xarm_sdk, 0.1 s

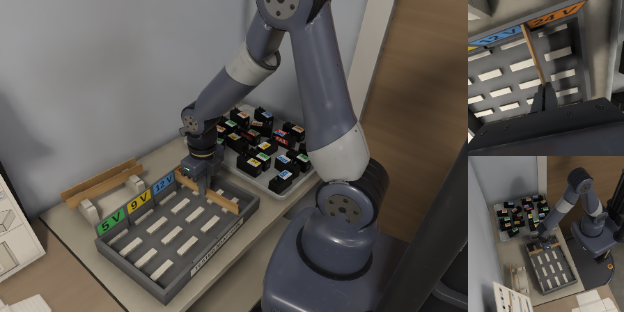R 410 -30 71, -1 0 -100, -16 -99 1, 3. Base. Camera 53 535 705, 35 -71 -62, -89 -46 3
arm.set_servo_cartesian([410.1, -29.5, 71.2, 179.7, 0.3, -9.0])
arm.set_gripper_position(21)
base.move(0.0, 0.0, 0.0)

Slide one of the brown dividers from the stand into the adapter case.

arm.set_servo_cartesian([410.5, -29.2, 67.8, 179.7, 0.3, -9.0])
arm.set_gripper_position(3)
base.move(-0.1, 0.1, 0.0)
